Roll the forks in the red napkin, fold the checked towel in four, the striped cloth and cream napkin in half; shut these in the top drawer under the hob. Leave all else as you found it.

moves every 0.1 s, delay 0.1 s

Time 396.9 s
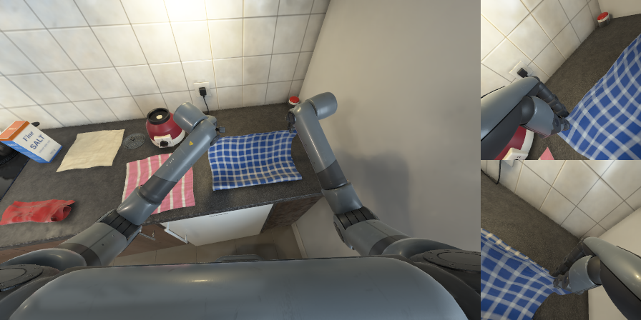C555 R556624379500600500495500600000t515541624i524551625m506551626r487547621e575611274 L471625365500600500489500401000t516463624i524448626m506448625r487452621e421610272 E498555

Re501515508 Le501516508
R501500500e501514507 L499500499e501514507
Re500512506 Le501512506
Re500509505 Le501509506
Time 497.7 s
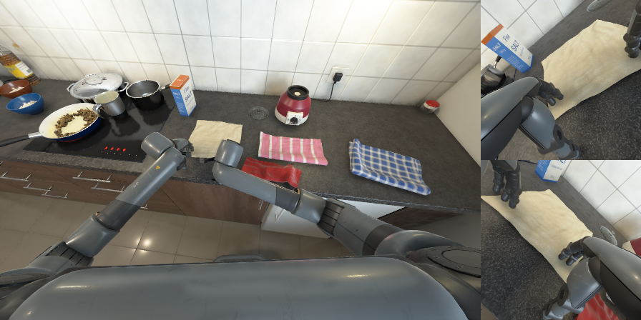C555 R487648348500600496497504600085t516496624i528597624m506598625r483597621e564611279 L440649354500600496496496400085t516504623i528403625m506402625r483402621e401607251 E498555

R496501476 L495502475
R496501476 L495502475
R496501477m500499500 L495502476m500502500
R497501486 L497502485
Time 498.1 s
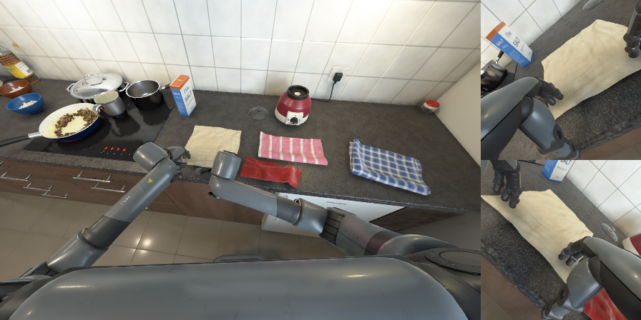C555 R485648337500600495497505600085t516496624i528597624m506597625r483597621e565614273 L438649343500600496496496400085t516504623i528403625m506402625r483402621e398607241 E498555

R499501495
hold
Lm500501501
R500502500501500500500m500501500 L499503499500500500500
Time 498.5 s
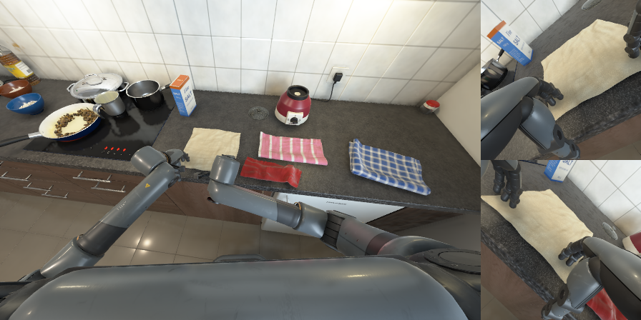C555 R485648335500600495497505600084t516496624i528597624m506596625r483597621e565615272 L437649341500600496496496400084t516504623i528403625m506404624r483402621e397606238 E498555

R500504495506500500500 L498505494505500500500e498499486
R499506490511500501500 L498508489511499500500e501500471
R499507488514500501500 L498510486514499500500m500500501
R499508487515500501500i500499500r500499500 L498510486514500500500t501498500m500501500r500502500
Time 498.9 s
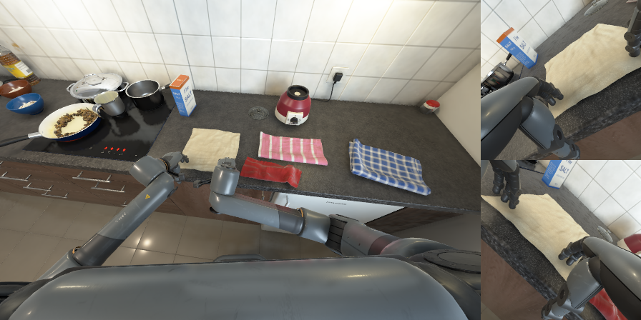C555 R484650332500600507497493600085t516496624i528597624m506598624r483597621e567616269 L437651338500600508497508400085t516504623i528403625m506402625r483402621e397606231 E498555

R498508487516500501500t500501500m500498500e510502491 L498510486515500499500t501499500i500501500m500503500r500501500
R498508487517500501500t500502500i500498500m500497500r500498500 L498510487516500499500t500498500i500502500m500502500r500502500
R498508487517500501500t501506501i500496501m500498500r501494500 L498509487517500499500t500497500i500501500m500501500r500504500
R498507487516500501500t500502500i500497500m500498500r500498500 L498509486517500499500t500491501i500504501m500502500
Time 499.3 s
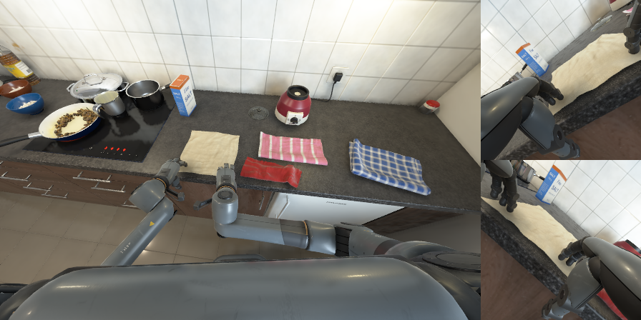C555 R484653327499594534497466594080t517499624i528595625m506596625r483594621e572617263 L436654333502594534497534406082t517501623i528404625m506402625r483405621e407609209 E498555

R498507487516500501500t500504500i500497500r500495500 L498508486516500500500t500499500i500503500m500504500r500501500
R498506487515500501500t500510501i500494501m500496500 L498507487515500500500t500494501i500504501m500502500r500502500
R498506488515500501500t500501500i500498500m500499500r500498500 L498507488515500500500t500502500i500501500m500502500r500501500
R498506489514500500500i500501500m500498500r500502500 L498507489514500500500t500498500i500501500r500503500
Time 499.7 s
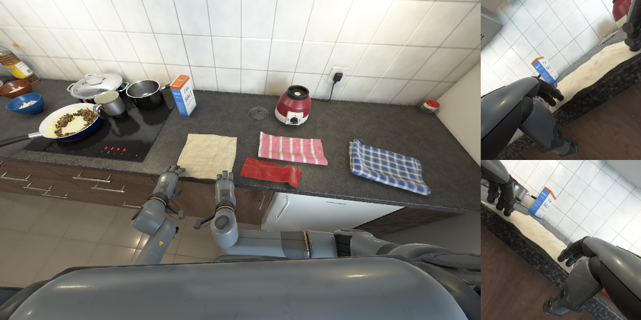C555 R483655323498585553497447585070t517505624i528590625m506593625r484590621e572618261 L435656329502585553497553415074t517496624i528406625m506405625r483407621e424612199 E498555

R499504493508500500500t500495499 L499505493509500500500t500491500i500505500m500503500
L500502497t501482500i499510501m500505500r500502500
Lt500501500i500501500m500501500r500499500
Lt500511500i500500499m500501500r500498500
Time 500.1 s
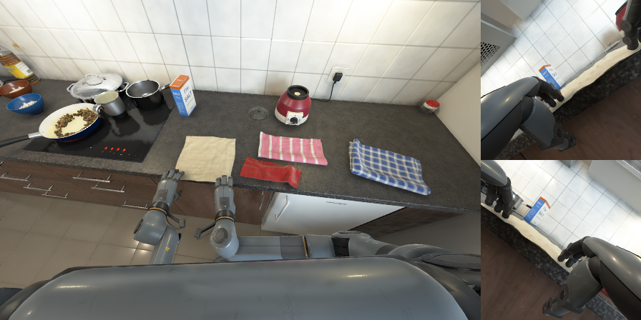C555 R482657320498579562497438579075t517501624i528592625m506592625r483592621e571618260 L435657327502578562497562422060t517485624i528408625m506408625r484410621e441613195 E498555

Lt499514499m500499500
Lt500507499
Li500501500m500501500
R499499500
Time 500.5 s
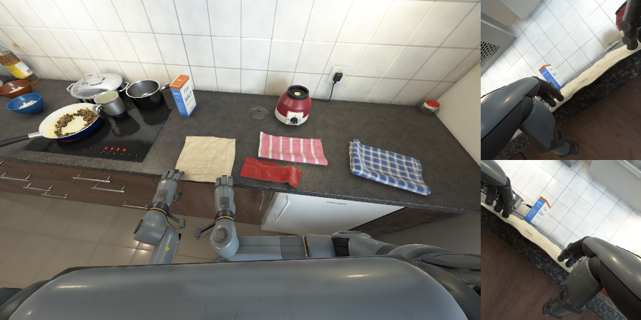C555 R482657321498579561497439579075t517501624i528592625m506592625r483592621e571618260 L435658327502579562497562422075t517499624i528407624m506406625r483408621e441613195 E498555

Li500501501
hold
Lm500502500
Li500502500
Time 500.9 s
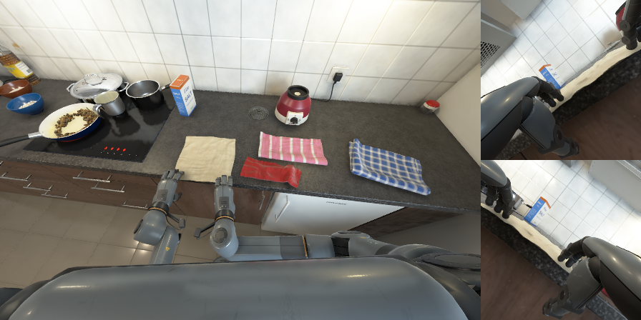C555 R482656320498579561497439579075t517501624i528592625m506592625r483592621e571618260 L435658327502579562497562422075t517499624i528407625m506407624r483408621e441613195 E498555

R500500499 L500501500
R500500497e500499502 L499501498
R500501495 L499502497
R499500495 L499502496
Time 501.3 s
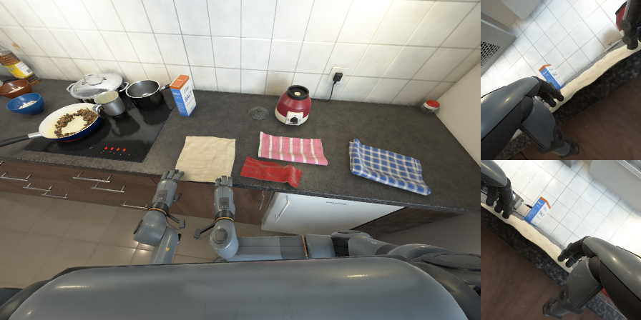C555 R482656320498579561497439579075t517501624i528592625m506592625r483592621e571618260 L435658326502579562497562422075t517499624i528407625m506407624r483408621e442613195 E498555

R499500496
Li500503501
Lm500503501
hold
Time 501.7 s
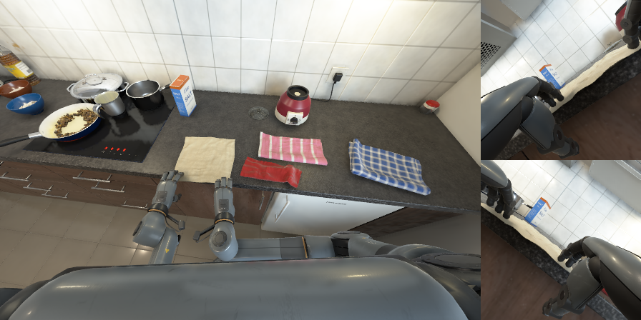C555 R482656318498579561497439579075t517501624i528592625m506592625r483592621e571618260 L435658325502578562497562422075t517499624i528407625m506407624r483408621e442612194 E498555

hold
R500496502 L500502499i500503500m500503500
R500492505
R500494512 Li500503500
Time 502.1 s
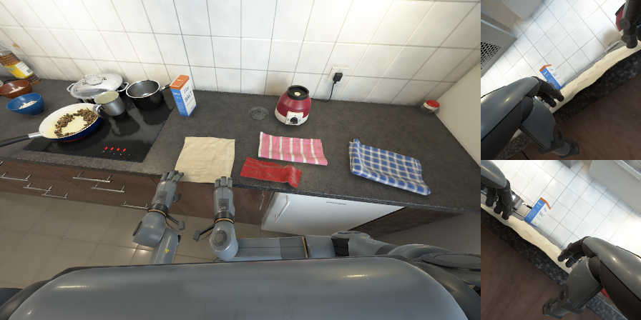C555 R482655319498579561497439579075t517501624i528592625m506592625r483592621e571618260 L435658325502578562497562422075t517499624i528407625m506407625r483408621e442612194 E498555

R500499517
R500503513 Li500503500
R500505505
R500506501
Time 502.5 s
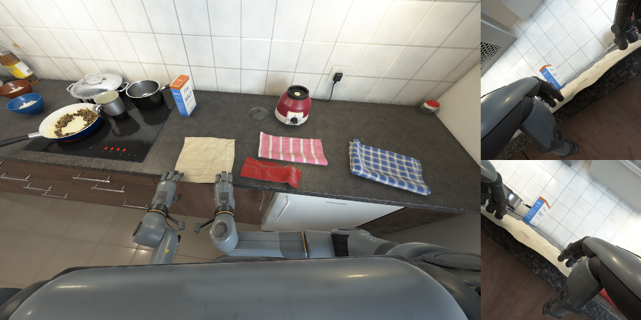C555 R482655324498579561497439579075t517501624i528592625m506592625r483592621e571618262 L435658325502578562497562422074t517499624i528408625m506407625r483408621e442612194 E498555

R500505500 Lm500503499
R500503500
hold
R499500498 Lm500502500
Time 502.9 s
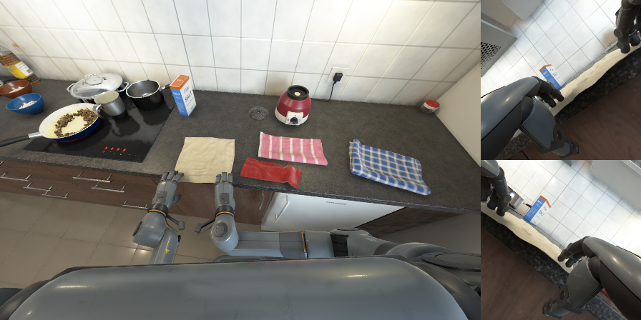C555 R482657324498579561497439579075t517501624i528592625m506592625r483592621e571618262 L435658325502578562497562422074t517499624i528408625m506408624r483408621e442612194 E498555

R499500496
R499500495 Lm500501501
R499500495
R499500495 Lm500501501
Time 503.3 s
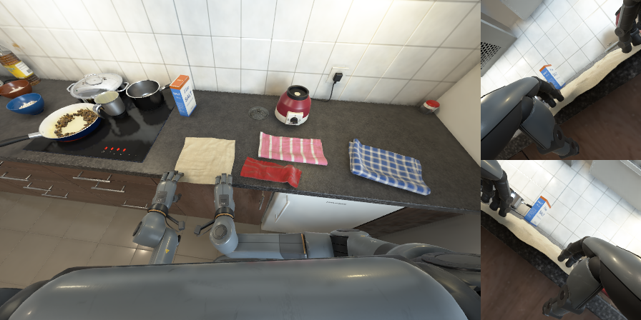C555 R482657322498579561497439579075t517501624i528592625m506592625r483592621e570618261 L435658325502578562497562422074t517499624i528408625m506408624r483408621e442612194 E498555

R499500495 Li500502501
hold
Lm500501500
hold
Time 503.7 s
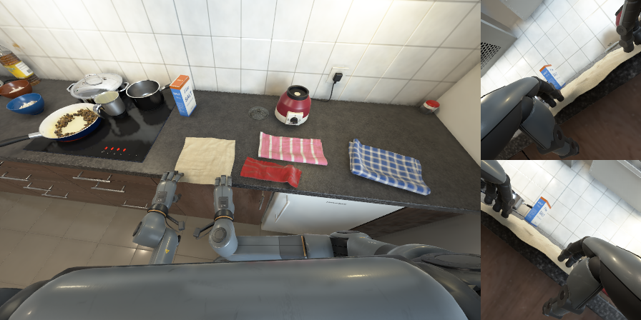C555 R481657321498579561497439579075t517501624i528592625m506592625r483592621e570618260 L435658325502578562497562422074t517499624i528408625m506408625r483408621e442612194 E498555

Lm500501500
hold
R500500499 Li500503500
R500501498
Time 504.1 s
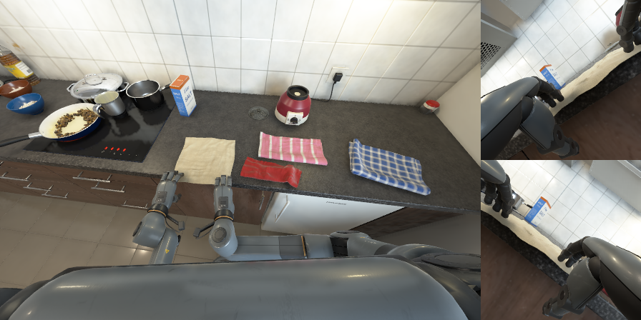C555 R481657321498579561497439579075t517501624i528592625m506592625r483592621e570618260 L435658325502578562497562422074t517499624i528407625m506408625r483408621e442612194 E498555

R499501497
R499500498501500500500t500502500i500498500m500498500r500498500 L500502501t500498500m500502500r500502500
R500498500503500500500t500504500i500499500m500499500r500495500 L500500502502500500500t500496500i500502500m500501500r500505500
R500496502505500500500t500510500i500496500m500497500r500495500e500498506 L500498503505500500500t500491500i500504500m500503500r500505500
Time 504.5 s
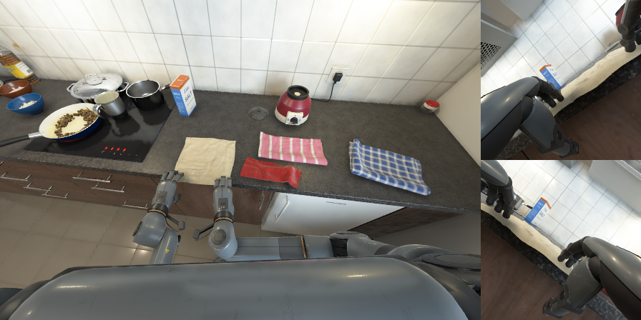C555 R481657320498578562497438578074t517502624i528592625m506592625r483591621e570619260 L435658325502578563497563422073t517498624i528408625m506408624r483409621e442612194 E498555

R500495503507500500500t500503500m500497500r500498500 L500496504506500500500t500498500m500503500r500502500
R500495504507500500500t500505500i500497500r500496500 L501495504507500500500t500494500i500503500m500503500r500504500
R499496505507500501500t500499500m500498500r500498500 L500496504507500500500t499500500r500501500
R499499506506500501500t500502500m500499500r500497500 L500498506506500499500t500497500r500504500
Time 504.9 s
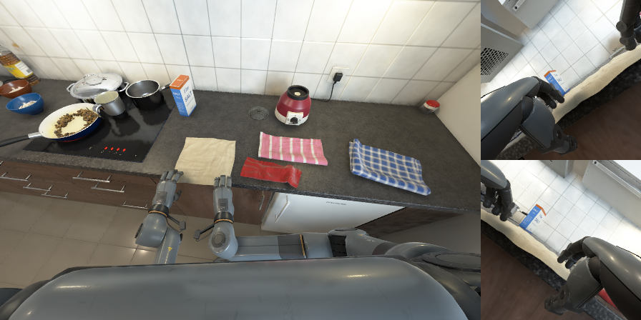C555 R481654321498572570498430572064t517508624i527588625m506589625r484586621e570618262 L435656327502571570497570429063t517492624i527412625m506412624r484414621e449613195 E498555

R499500507506500500500t500509500i500495500m500497500r500498500 L499500508506500499500t500491500i500505500m500503500r500504500
R499500507506500500500t500504500i500496500m500495500r500496500 L499499509507500500500t500497500m500505500e506505510
R498500507506500500500i500496500m500495500 L500500508506500500500t500499500i500504500m500505500e504504509
R498499507506500500500t500501500i500496500m500495500r500495500 L500499508506500500500t500499500i500505500m500505500r500503500e503504509
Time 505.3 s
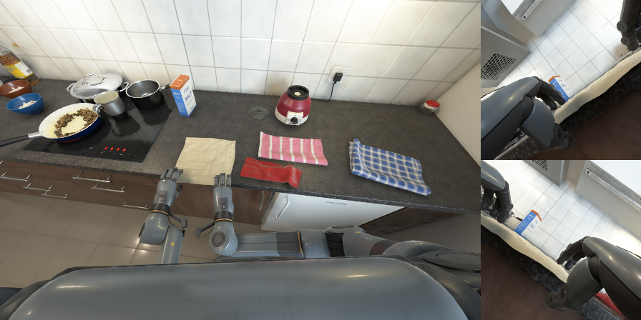C555 R481654325498565576498424565055t517513624i527584625m506585625r484583621e568618263 L435655331503564577498577436054t517486624i527417625m506415625r484418621e452615199 E498555

R499499507506500501500i500495500m500495500 L500500507506500500500t500501500i500501500m500501500r500503500e502504509
R499500506506499500500t500504500i500495500m500495500r500495500 L500499507506500500500t500495500i500503500m500501500r500504500e500504508
R499499503504500500500i500495500m500495500 Lt500499500i500502500m500502500r500502500e498502504
R500498500t500504500i500498500m500499500r500496500 L500498501t500496500i500505500m500505500r500505500
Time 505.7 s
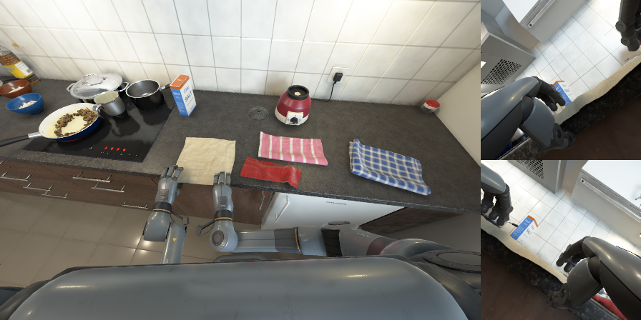C555 R480653328497558582498418558047t517515624i526579625m506579625r485578621e566617266 L435654334503557582498582443050t517485624i527420625m506418625r485421621e453616203 E498555

R500497498t500501500i500498500m500498500r500498500 L500497499t500501500i500505500m500505500e496499497
R500498498t500504500i499494500m500495500r500495500 L500497498i500505500m500505500r500505500e495499496
R500498499t500504500 L500497498i500505500m500505500r500504500e495499496
R500498499t500504500i499494500m500495500r500495500 L499498498i499506500m500505500r500505500e496499496
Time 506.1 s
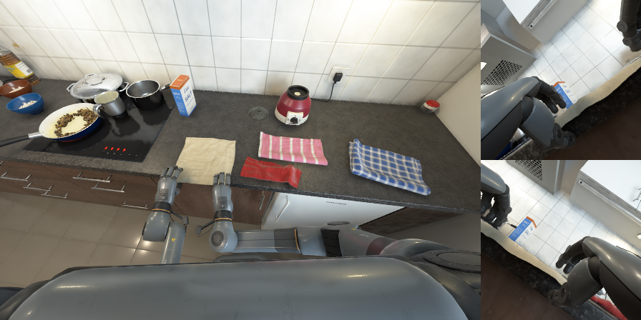C555 R480652327497557582498418557039t517518624i526574625m506574625r485573621e566617266 L435653334503557582498582443044t517486624i526425625m506424625r485426621e452616203 E498555

R501497498t500504500i500496500m500496500 L500498498m500505500e496499497
R501497498t500504500i500495500m500495500r500496500 L500498498i500505500m500505500r500505500e496499497
R500498498t500504500m500496500r500497500 L500497498m500505500e497499497
R500498499t500505500i500496500m500495500r500495500 L500497499t500493499i500503499m500501499r500505500e499499498
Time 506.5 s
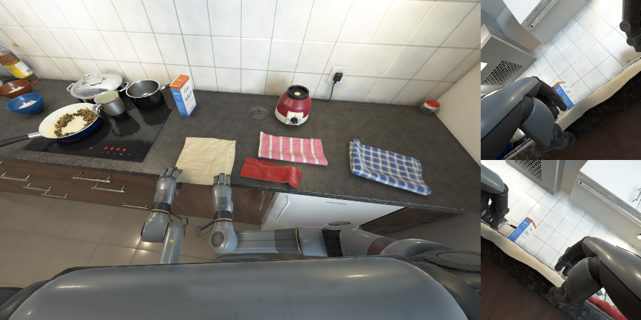C555 R480651326497557582498418557029t517523624i525568625m506569625r485569621e566617265 L435652333503558582498582442039t517486624i525432625m506430625r486432621e450616201 E498555

R500497499t500505500i500497500 L500498499t501486498i500506498m500502499e500499498
R500498499t500505500i500496500m500495500r500495500 L500498499t500494500i500505500m500505500r500504500e500499498
R500498498t500505500 L500498498t500494501i500502501m500503501e500499498
R500497498t500504499i500496499m500498500r501494500 L500497498t500492501i500502501m500504501r500504500e500499498
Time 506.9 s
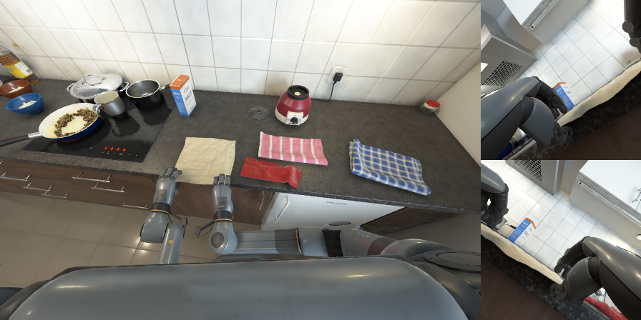C555 R480650326497557582498418557017t517530624i525563625m506563625r486563621e567617265 L435651332503558582498582442024t517477623i525437624m506435624r486437621e449615200 E498555

R500498498t501511497i499492498m500497499r501494500 L500498498t500489500i500503500m500505500e500499498
R500499499t500504500i500495500m500495500r500496500 L500498498t500497499m500502499r500505500e500499498
R500498499 Lt501492498i499508499m500505499r501507500e500499498
R501498498t499499502i500498501m500496501r500497500 L500499499t500497500i500504500m500504500r500505500
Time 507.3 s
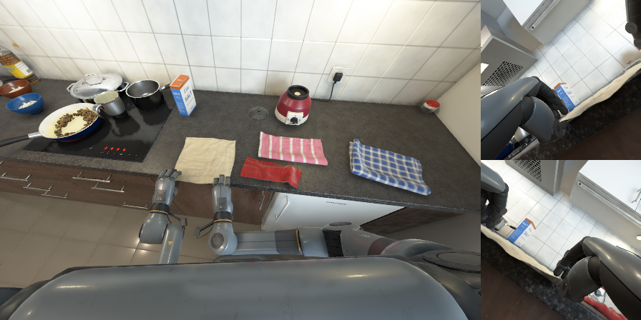C555 R480649325497557582498418557006t517536623i524557624m506559624r486558621e567617265 L434650331503558582498582442013t517469623i525440625m506439624r486441621e449615199 E498555

R501499498t500503500i500495500m500495500r500495500 L500498499t500498501i500504500r501506500
R500499498t500505500i499494500m500494500r500495500 L500498498t499499501i500504500m500504500r501506500
Rt500506500i499494500m500494500r500495500 Lt500497500m500505500r501506500
R500499500i499494499m500494500r500495500 Lt500495500i500505500r500505499
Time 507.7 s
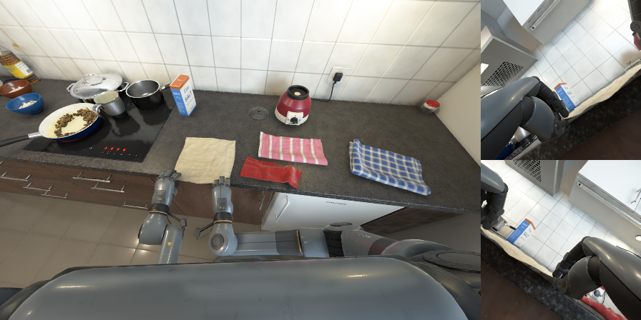C555 R480649324497557582498418557000t517538624i524553625m506553625r487553621e567617265 L434650331503558582498582442004t517466624i524446625m506444624r487449622e449614198 E498555

Rt500506500m500495500r500495500 Lt500495500i500504500m500505500
Rt500508499m500496499 Lt500495500i500505499m500505500
Rt501511497i499494498m500496498 Lt500494500m500505500
Rt502519493i499489496m500493496 Li500503499m500504500
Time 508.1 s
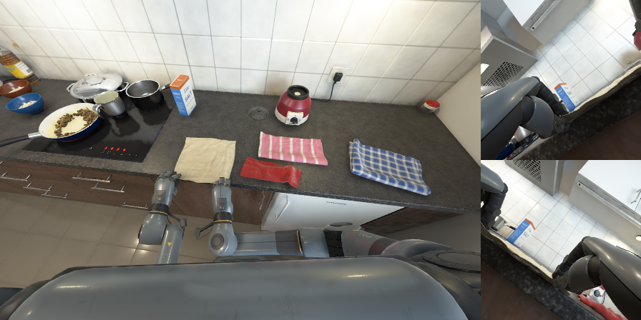C555 R480649324497557582498418557000t516539625i524551625m506550626r487548621e567617265 L434650331503558582498582442000t517463624i524448625m506449625r487452621e449614198 E498555

Rt503526489i499485493m500491495 Lt501488497i499507498m500503499
Lt502479493i499512496m500506497
Ri499486494 Lt503474489i499516493m500508495
Lt503474489
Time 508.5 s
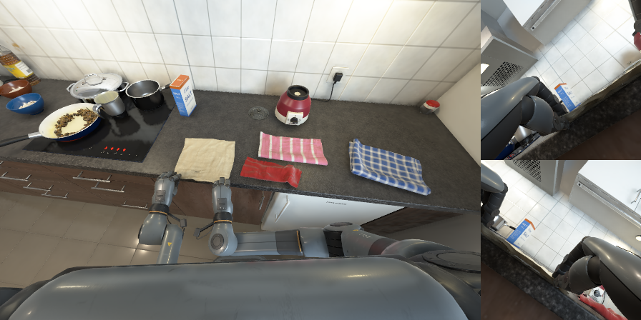C555 R480649324497557582498418557000t516542624i524550625m506550626r487547621e567617265 L434650331503558582498582442000t516462625i524449625m506450625r487452621e449614198 E498555

Lm500507496
Rm500491495
L500500500
hold
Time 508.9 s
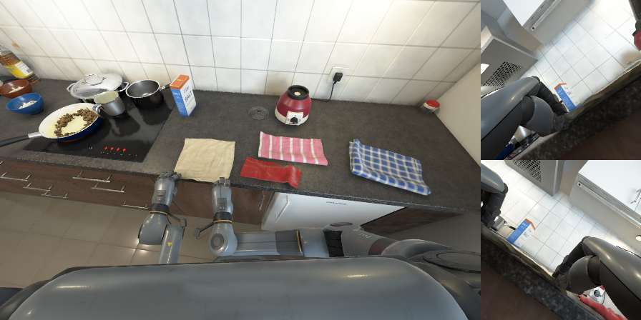C555 R480649324497557582498418557000t515543624i524550625m506550626r487547621e567617265 L434650331503558582498582442000t516461624i524449625m506451625r487452621e449614198 E498555

R500499500 L500499501
R501493504497500500500 L500493503497500500500
R501486508493500500500 L501487506494500500500
R501483510492500499500 L502483509493500500500t503477491i499514494
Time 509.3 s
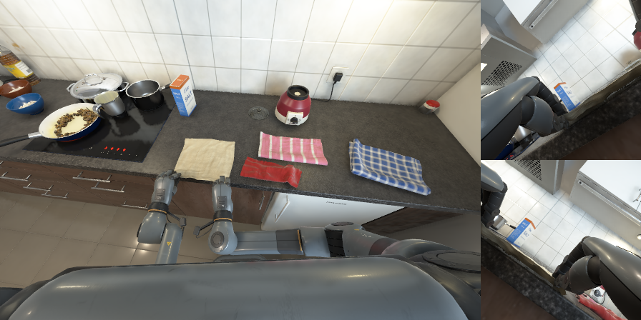C555 R481647326497560580498420560000t515543624i524550625m506550626r487547621e568617265 L435648331503560580498580440000t516461624i524449625m506451625r487452621e449614198 E498555

R502483511492500499500 L501483510492500500500t504477491i499515494
R502482512491500500500 L501482512490500501500t504476491
R502482513489500500500e504496506 L501481513489500501500t504475490
R502482515489500499500 L502481514489500500500i499515494
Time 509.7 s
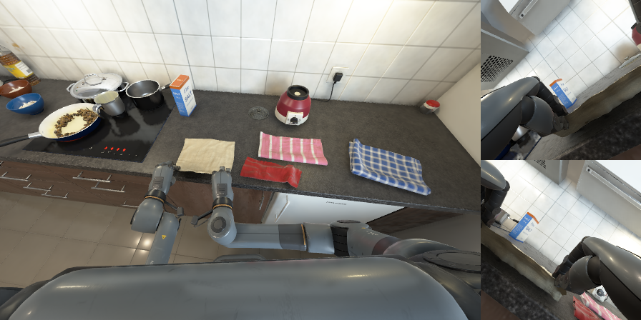C555 R481639330498571571498429571000t515543623i524550625m506550626r487547621e571616266 L435641336503571571497571430000t516461624i524450625m506450625r487452621e441615198 E498555

R502481516489500499500 L502481515489500500500
R502481517488500500500 L502481517488500500500
R502481518488500500500 L502481518487500501500
R503483519488500499500 L502482519487500501500
